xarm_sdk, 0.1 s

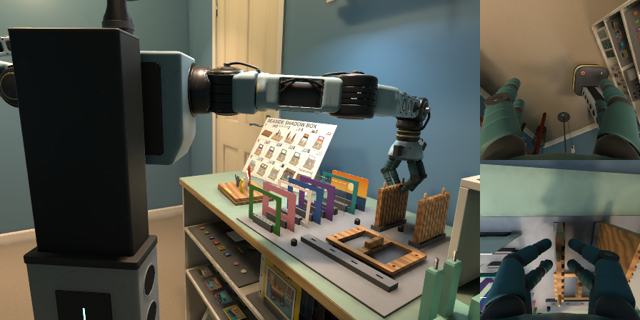R 257 -731 946, -1 0 -100, -81 -59 1, 23, tips 19 -20 131, 19 20 131, -19 19 131, -19 -20 131. L 385 420 1133, 0 0 -100, 0 -100 0, 112, tips 19 66 131, 19 -66 131, -19 -66 131, -19 66 131. Base. Camera -639 -319 1203, 97 7 -21, 7 -100 2
right.set_servo_cartesian([257.3, -730.9, 945.5, 179.7, 0.4, -53.9])
right.set_gripper_position(176)
right.move_thumb(18.6, -19.6, 130.9)
right.move_index(18.6, 19.7, 131.2)
right.move_middle(-18.6, 19.2, 130.9)
right.move_ring(-18.6, -19.5, 130.8)
left.set_servo_cartesian([384.7, 420.2, 1132.9, 180.0, 0.1, 0.0])
left.set_gripper_position(850)
left.move_thumb(18.6, 66.1, 131.1)
left.move_index(18.6, -66.1, 131.0)
left.move_middle(-18.6, -66.1, 131.0)
left.move_ring(-18.6, 66.1, 131.0)
base.move(0.0, 0.0, 0.0)

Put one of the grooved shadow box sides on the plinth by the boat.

right.set_servo_cartesian([257.4, -730.9, 945.5, 179.7, 0.4, -53.9])
right.set_gripper_position(101)
right.move_thumb(18.6, -14.6, 130.9)
right.move_index(18.6, 14.7, 131.2)
right.move_middle(-18.6, 15.2, 130.9)
right.move_ring(-18.6, -15.5, 130.8)
left.set_servo_cartesian([384.9, 420.3, 1132.8, 180.0, 0.1, 0.0])
base.move(0.1, 0.1, 0.0)
